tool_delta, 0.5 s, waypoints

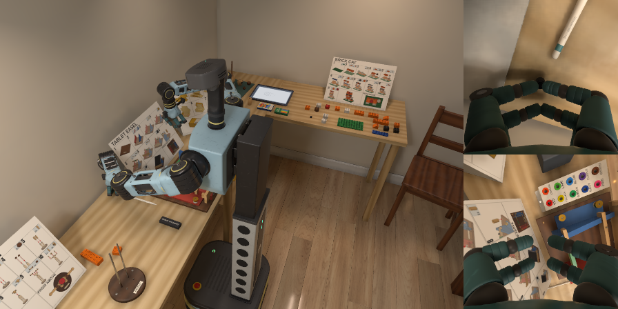R -273 981 1421, 11 98 13, 76 0 -65, 17, tips 19 -17 109, 19 16 109, -19 16 109, -19 -16 109. L -550 1201 1154, 0 100 0, 4 0 -100, 4, tips 18 9 109, 19 -11 109, -19 -6 108, -19 6 108. Base. Camera 1212, 1 64 77, 100 -1 0

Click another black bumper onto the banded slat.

R500500500500500500501t500501500i500500500m500500500r500500500 L500501491500500500497t500495496i500509494m500505496r500495496 B500500500
